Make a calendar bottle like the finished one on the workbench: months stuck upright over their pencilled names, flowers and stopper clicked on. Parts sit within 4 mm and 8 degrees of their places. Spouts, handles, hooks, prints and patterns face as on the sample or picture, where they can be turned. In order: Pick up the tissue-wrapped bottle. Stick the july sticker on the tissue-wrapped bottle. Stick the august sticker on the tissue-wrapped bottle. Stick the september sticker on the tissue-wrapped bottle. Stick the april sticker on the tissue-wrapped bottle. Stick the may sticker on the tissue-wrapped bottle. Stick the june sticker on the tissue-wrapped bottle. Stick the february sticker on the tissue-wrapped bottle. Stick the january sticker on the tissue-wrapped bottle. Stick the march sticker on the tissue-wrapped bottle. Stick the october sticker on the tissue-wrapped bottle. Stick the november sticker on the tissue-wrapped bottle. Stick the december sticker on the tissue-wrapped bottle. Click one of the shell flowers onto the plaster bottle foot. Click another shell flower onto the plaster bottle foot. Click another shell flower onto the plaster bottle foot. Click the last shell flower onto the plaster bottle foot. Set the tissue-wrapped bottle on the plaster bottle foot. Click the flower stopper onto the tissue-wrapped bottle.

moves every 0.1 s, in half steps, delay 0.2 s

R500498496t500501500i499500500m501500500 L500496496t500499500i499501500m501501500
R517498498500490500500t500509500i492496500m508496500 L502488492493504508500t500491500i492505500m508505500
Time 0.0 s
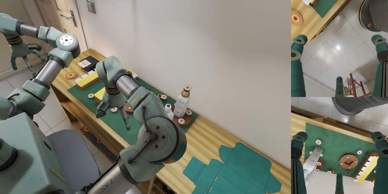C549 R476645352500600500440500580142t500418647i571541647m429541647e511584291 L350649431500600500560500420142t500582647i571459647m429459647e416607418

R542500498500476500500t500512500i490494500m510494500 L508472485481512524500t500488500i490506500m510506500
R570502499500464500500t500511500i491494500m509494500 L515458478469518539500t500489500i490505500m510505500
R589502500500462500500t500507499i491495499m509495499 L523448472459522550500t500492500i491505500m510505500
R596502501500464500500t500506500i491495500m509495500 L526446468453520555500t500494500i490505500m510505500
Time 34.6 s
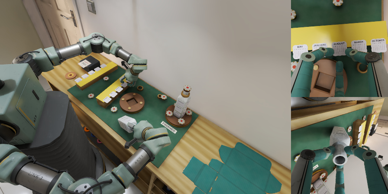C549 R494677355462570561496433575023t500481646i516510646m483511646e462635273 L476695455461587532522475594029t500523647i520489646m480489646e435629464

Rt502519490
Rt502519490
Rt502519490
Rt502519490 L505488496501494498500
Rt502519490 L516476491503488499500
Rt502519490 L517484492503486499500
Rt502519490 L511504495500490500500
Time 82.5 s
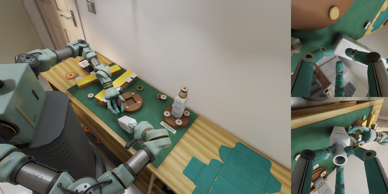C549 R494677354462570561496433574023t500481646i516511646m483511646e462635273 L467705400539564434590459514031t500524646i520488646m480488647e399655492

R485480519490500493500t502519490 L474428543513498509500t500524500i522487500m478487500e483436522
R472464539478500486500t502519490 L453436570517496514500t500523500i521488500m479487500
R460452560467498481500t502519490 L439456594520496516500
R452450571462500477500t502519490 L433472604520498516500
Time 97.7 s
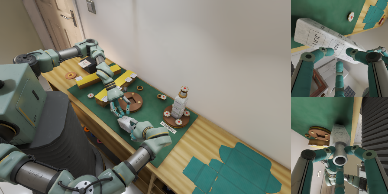C549 R494677355462571560408476469023t500482646i516511646m483512646e462633274 L476686384542566437588454511031t500524647i520489647m480488647e417647483

Rt502518491 L486496536557562483500e522414488
Rt502518491 L487496542558568486500
Rt502518491 L483498547555572486500
Rt502518491 L483500551553576490500
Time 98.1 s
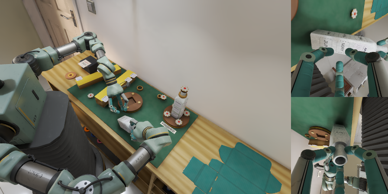C549 R495677355462571560408476469023t500482646i516511646m483512646e462632274 L474686391529580448579449466030t500523647i520489647m480489647e420632482

Rt502517491 L482502553549578492500
Rt502517491 L480502554545580497500
Rt502518491 L480504554542582502500
Rt502518491 L481504557538584504500
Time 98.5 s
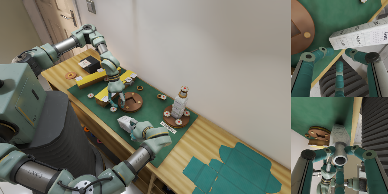C549 R494677355462571560408476469023t500482646i516511646m483512646e462632274 L470687401513593465549463421030t500523647i520489647m480489647e422622479

Rt502517491 L481504557535586509500
Rt502517491 L481504557531586511500
Rt502517491 L482504555528588516500
Rt502518491 L482506555523588520500
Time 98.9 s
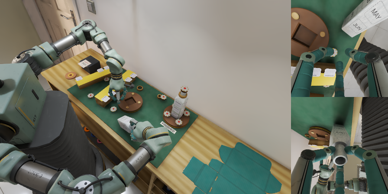C549 R494677355462571560408476469023t500482646i516511646m483512646e462632274 L467688412495599484503484401030t500523647i520489647m480489647e425614474

Rt502518491 L483508554520588523500
Rt502517491 L483508551517586528500
Rt502517491 L483510547515586532500
Rt502517491 L484512542512584537500
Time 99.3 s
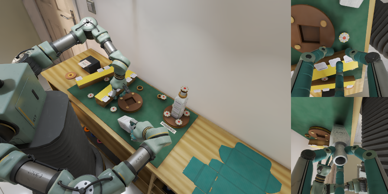C549 R494677355462571560408476469023t500482646i516511646m483512646e462632274 L463690422478597504453493412030t500523647i520489647m480489647e429609467

Rt502517491 L486516539508580539500
Rt502517491 L488520528503568538500
Rt502517491 L489522519500554532500
Rt502517491 L492518509501534520500
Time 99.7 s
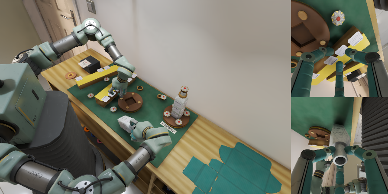C549 R494677355462571560408476469023t500482645i516511646m483512646e462632274 L461693429463590524420482443030t500523647i520489647m480489647e435607457

Rt502517491 L494508506
Rt502517491
Rt502517491
Rt502517491
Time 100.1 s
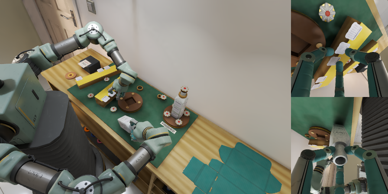C549 R494677355462571560408476469023t500482645i516511646m483512646e462632274 L460695431459586530414475455030t500523647i520489647m480489647e438608454

Rt502517491
Rt502517491
Rt502517491
Rt502517491
Rt502517491
Rt502517491
Rt502517491
Rt502517491
Rt502517491
Rt502517491 L491506506
Rt502517491 L481520511498500499500
Rt502517491 L474532517
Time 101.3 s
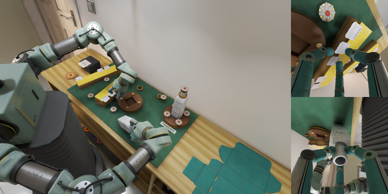C549 R494677355462570560408476469023t500482645i516511646m483512646e462632274 L460695431459586530414475455030t500523647i520489647m480489647e438608454

Rt502517491 L476534515
Rt502517491 L481530514
Rt502517491 L484524509
Rt502517491i477485484 L488514507t500498499i497501499m503502499
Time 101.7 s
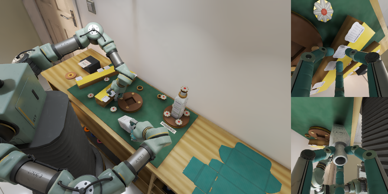C549 R494677355462571560408476469023t500482645i516511646m483512646e462632274 L456701433460587529414475455030t500523647i520489647m480489647e437612457

Rt502517491 L491508503t500496499i495502498m505503498
Rt502517491 L493500503t500495500i495502500m504502500
Rt502517492i477486485 Lt500498499i497502499m503501499
Rt502517491m526487483 L496496502t500498499i497502499m504502499
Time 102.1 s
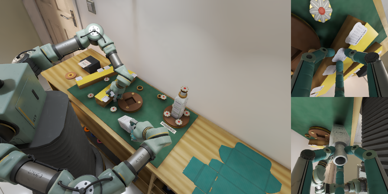C549 R494677355462570560408476469023t500482645i517511646m483512646e462632274 L455703434460587529414475455023t500519646i516490646m482490646e436613459

Rt502517492i476486485 L497496501t500498500i497502499m504502499
Rt502517492 L501496498t500498500
Rt502517491i477486485 L503496495t500499500
Rt502517491 L503496495t500499500i499501500m502501500
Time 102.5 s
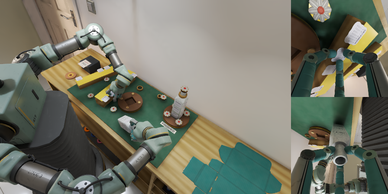C549 R495677355462571560408476469023t500481645i517511646m483511646e462632274 L455703434460587529414475455016t500517646i513492645m486492645e436613459

Rt502517492i476486485 Lt500497501i499501501m501501501
Rt502517492 Lm502501501
Rt502517491 Lt500497501i498501501m502501501
Rt502518491 Lt500496501i497502501m503501501
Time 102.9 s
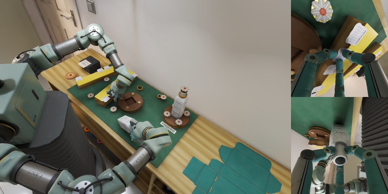C549 R494677355462571560408476469023t500481645i517511646m483511646e462632274 L456703434460587529414475455012t500514646i512493646m488493646e437613458

Rt502518491 Lt500495500i496502500m504502500
Rt502517491 Lt500494499i495502500m504502500
Rt502517491i477486485 L499500502t500493499i495503500m505503500
Rt502517491 Li495503500m500500499
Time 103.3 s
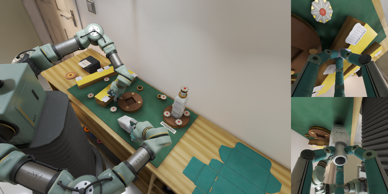C549 R494677355462571560408476469023t500481645i517511646m483511646e462632274 L456702433459587529414475455006t500511647i510494647m491495647e437613458

Rt502517491 Lt500498499i496502498m504501498
Rt502517492i476486485 Lt500496497i493504495m506502496
Rt502517492 Lm506502497
Rt502517491 Li495503497m505502498
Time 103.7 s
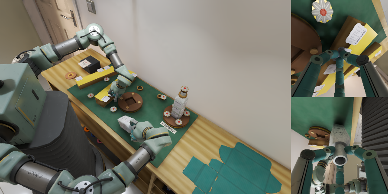C549 R494677355462570560408476469023t500481645i517511646m483511646e462632274 L456702433459587529414475455003t500509647i509495648m491495647e437613458

Rt502518491
Rt502518491
Rt502517491
Rt502517491
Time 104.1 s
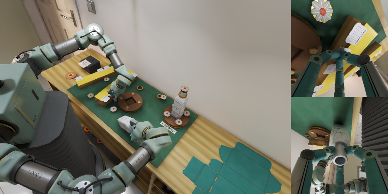C549 R494677355462571560408476469023t500481645i517511646m483511646e462632274 L456702434459587529414475455003t500509647i509495647m491495647e437613458

Rt502517491
Rt502517491 L496498502
Rt502517491 L493496503
Rt502517491 L492492504
Rt502517491 L492486504i494501497m504503498
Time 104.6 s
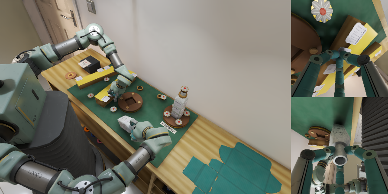C549 R494677355462571560408476469023t500481645i517511646m483511646e462632274 L456702434459587529414475455002t500509647i509495647m492495647e437612458

Rt502517492 L493474503
Rt502517492 L497460501
Rt502517492 L501454496497488493500
Rt502517492 L504458491494466479500
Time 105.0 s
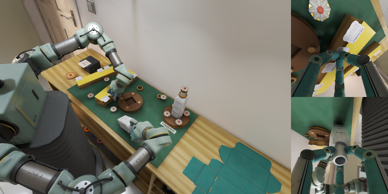C549 R494677355462571560408476469023t500481645i517511646m483511646e462632274 L455700434460587529414475455001t500508646i507495647m493496646e435610459

Rt502518492 L507466483492442468500i496503498m504501498
Rt502518491 L507472476488428463500
Rt502518491 L511476466484420463500
Rt502518491 L513480458480416465500
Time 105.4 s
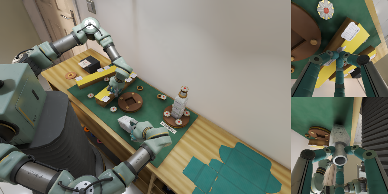C549 R495677354462570560408476469023t500481646i517511646m484511646e462632274 L456693432466592518424484437001t500508646i508495647m493496646e429608467

Rt502518491 L515482452477414470500
Rt502518491 L516484451473412475500
Rt502518491 L517482446469412482500
Rt502518491 L517484446466414487500
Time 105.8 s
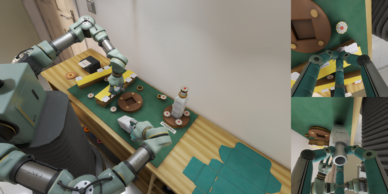C549 R494677355462571560408476469023t500481646i517511646m483511646e462632274 L460690424483598493461487409001t500508646i508495647m493496646e421613478

Rt502518491 L518484445462414492500
Rt502518491 L519484443458416494500
Rt502518491 L520486441455418499500
Rt502518491 L520486441452420504500
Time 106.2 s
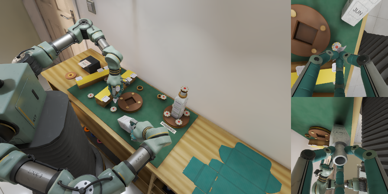C549 R494677355462571560408476469023t500481646i517511646m483511646e462632274 L464687413502595468510468406001t500508646i508495647m493496646e415621484

Rt502518491 L519488443446422509500
Rt502518491 L518488445443426513500
Rt502518491 L517490446440430515500
Rt502518491 L518490447436432520500
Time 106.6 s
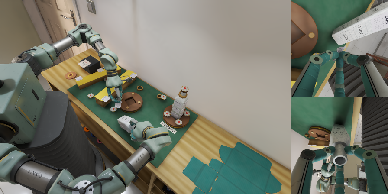C549 R494677355462571560408476469023t500481646i517511646m483511646e462632274 L468685402521582447551445435001t500508646i508495647m493496646e411631488

Rt502518491 L517492449432436522500
Rt502518491 L516494451430442525500
Rt502518491 L514500454433450525500
Rt502518491 L515504460441462523500
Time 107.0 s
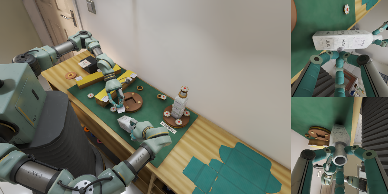C549 R494677355462571560408476469023t500481646i517511646m483511646e462632274 L473683392538561431576436485001t500508646i508495647m493496646e408644490

Rt502518491 L511506469457474517500t500498499m504502498
Rt502518491m526486483 L507502483477486509500
Rt502518491
Rt502518491
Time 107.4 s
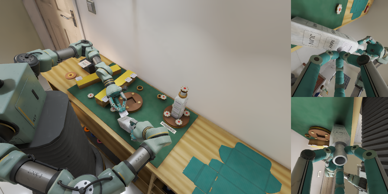C549 R494677355462571560408476469023t500481646i517511646m483511646e462632274 L476684386547542423583448522001t500508646i508495647m493496646e406657488

Rt502518491
Rt502518491
Rt502518491
Rt502518491 L497500498
Rt502518491 L498510492502496501500
Rt502518491 L502518487503494502500
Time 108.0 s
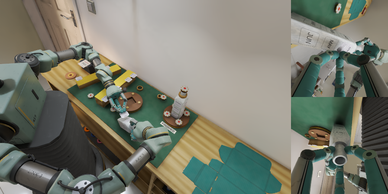C549 R494677355462571560408476469023t500481646i516511646m483511646e462632274 L476684385548541423582449524001t500508646i508495647m493497646e406657488

Rt502518491 L501524488510494507500e520510485
Rt502518491 L500524493517496511500e529488486
Rt502518491 L501524496525498517500
Rt502518491 L501520496531498518500
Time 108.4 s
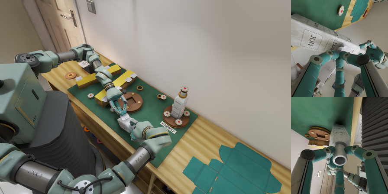C549 R494677355462571560408476469023t500481646i516511646m483511646e462633274 L476688384549547426584451524001t500508646i508495647m493497646e408659486

Rt502518491 L503516492531498518500
Rt502518491 L504512491528498516500
Rt502518491 L505508489520498513500
Rt502518491 L504504491513500509500
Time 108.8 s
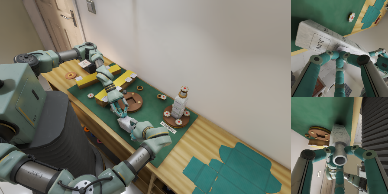C549 R494677355462571560408476469023t500481646i516511646m483511646e462633274 L477692383543564437588457517001t500508646i508495647m493497646e417653482

Rt502518491 L502504494510500507500
Rt502518491 L500504493
Rt502518491 L501502496503500502500
Rt502518491m526487483
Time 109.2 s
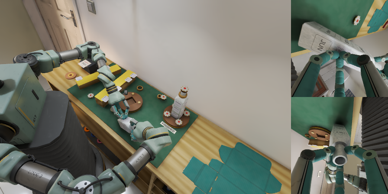C549 R495677354462571560408476469023t500481646i516511646m483511646e462632274 L478693382540571442590460514001t500508646i508495647m493497646e421650478

Rt502518491
Rt502518491
Rt502518491 L494498501
Rt502518491 L492496504
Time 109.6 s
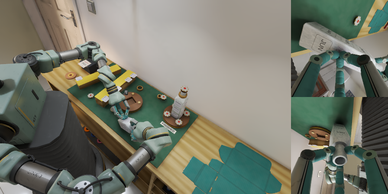C549 R495677354462571560408477469023t500481646i516511646m483511646e462632274 L478693382540571442591460514001t500508646i508495647m493497646e421650478

Rt502518491 L490496508
Rt502518491 L491498511
Rt502518491i475486484 L492500509
Rt502518491
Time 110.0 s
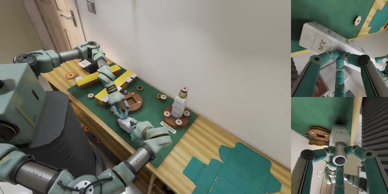C549 R494677355462571560408476469023t500481646i516511646m483511646e462633274 L477693383540571442591460514001t500508646i508495647m493497646e421650479

Rt502518491
Rt502518491i476486484
Rt502518491
Rt502518491 Lt500498499i497503498m503500499
Rt502518491 L499500497501500498500t500499500i499501500m501500500
Rt502518491 L502502494501502498500t500501500i501500500m499500500
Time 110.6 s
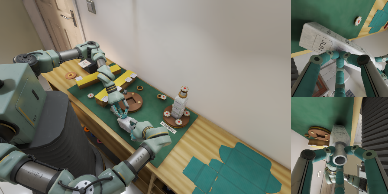C549 R494677355462570560408476469023t500481646i516511646m483511646e462633274 L477693383540571442591460514001t500508647i508495647m492497646e420650479

Rt502518491 L499510497t500502500i502499500m498499500
Rt502518491i476486485 L494516506501502498500t500503500i503498500m497498500
Rt502518491 L490522515t500504500i504497500m496497500
Rt502518491i475485484 L484528523t500513500i512492500m490490501
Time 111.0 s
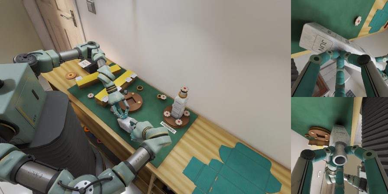C549 R494677355462571560408476469023t500481646i516511646m483511646e462633274 L477694383540571442590459513004t500510647i509495647m490498646e420651479

Rt502518491i474484483 L479524532499500502500t500515500i514491500m488488501
Rt502518491i477486485 L474514535496500499500t500515500m491484501
Rt502518491 L477488535488500492500t500506500i504498500m495493501
Rt502518491m526488484 L471476536485500490500t500498500i499501500m501499500e443498541
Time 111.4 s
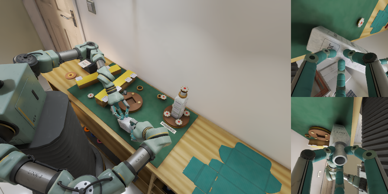C549 R494677355462571560408476469023t500481646i516511646m483511646e462633274 L475698387540570441590459513029t500523646i519489646m480490646e415653483

Rt502518491i476485485 L459468547m503502500e434486548
Rt502518491 L444464559494498498500e428468550
Rt502518491i477486485 L427472576499498502500t500498500
Rt502518491 L413484586501498503500
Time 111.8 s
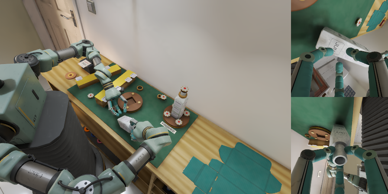C549 R494677355462571560408476469023t500481646i516511646m483511646e462633274 L470694394543564437588456516032t500524646i520488646m479487646e403651491

Rt502518491i476486485 L406496594502498504500
Rt502518491 L403502594
Rt502518491 L405504595501498503500
Rt502518491 L405506595501498503500
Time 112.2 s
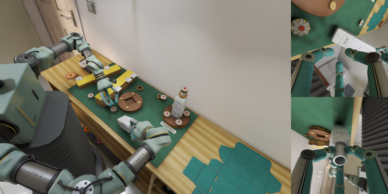C549 R494677355462571560408476469023t500481646i516511646m483511646e462633274 L455692410543565438589457517030t500523646i520489646m480488646e381644501

Rt502518491 L403506594502498504500
Rt502518491 L403506594
Rt502518491 L404506592501500503500
Rt502518491 L406508594501498503500
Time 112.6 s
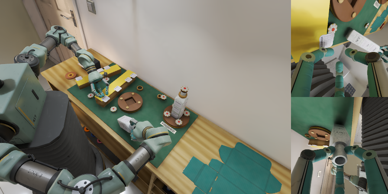C549 R494677355462571560408476469023t500481646i516511646m483511646e462633274 L438693427543566439589459518030t500522646i520489646m480488646e354636504

Rt502518491 L406508594501498503500e382458474
Rt502518491 L405508595e390466467
Rt502518491 L406508594501500503500e396474464
Rt502518491 L404508592501500503500e410482462
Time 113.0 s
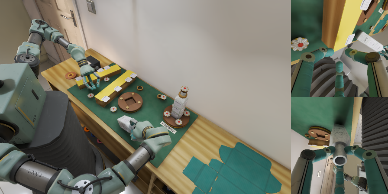C549 R494677355462571560408476469023t500481646i516511646m483511646e462633275 L421695444543567440590460520030t500522646i520489646m480488646e331628500

Rt502518491 L404508592502500504500e422482462
Rt502518491 L405508595e431486463
Rt502518491 L405510595502500504500e445488468
Rt502518491 L406512594502498504500e452492471
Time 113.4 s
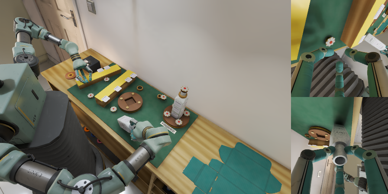C549 R494677355462571560408476469023t500481646i516511646m483511646e462633275 L404697462542568440590462520030t500522646i520489646m480488646e315624492

Rt502518491 L404514592
Rt502518491 L407518589502498504500
Rt502518491 L423524576502498504500
Rt502518491 L442528555
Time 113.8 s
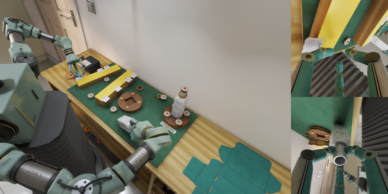C549 R494677355462571560408476469023t500481646i516511646m483511646e462633275 L388700479542569441591463521030t500522646i520489646m480488646e307623487

Rt502518491 L468522529
Rt502518491 L485510512502500501500
Rt502518491
Rt502518491
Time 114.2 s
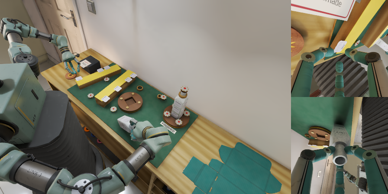C549 R494677355462571560408476469023t500481646i516511646m483511646e462633275 L378704488541570442591464522030t500522646i520489646m480488646e307623487

Rt502518491
Rt502518491
Rt502518491i477485485
Rt502518491 L499498497
Rt502518491 L501496496
Rt502518491
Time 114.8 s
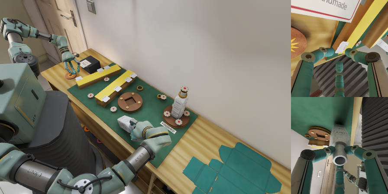C549 R494677355462571560408476469023t500481646i516511646m483511646e462633275 L378705488541571442591465522030t500522646i520489646m480488646e307623487

Rt502518491
Rt502518491
Rt502518491
Rt502518491
Rt502518491 L502502494
Rt502518491 L510508485
Rt502518491 L514516478
